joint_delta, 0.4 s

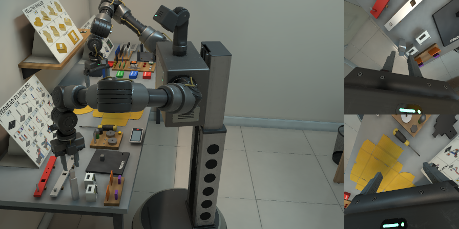R joints 128 33 -112 128 -71 25 -126, 420 -220 247, -1 0 -100, 78 62 0, 110. L joints 121 41 -129 105 -68 18 85, 515 344 169, 0 0 -100, -91 -42 0, 34. Torso joints 680. Base. Camera 338 1418 1002, -16 -85 -50, -99 16 4

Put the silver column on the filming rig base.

R499500499500500498500500 L445514521500508453498500 T501 B500500500
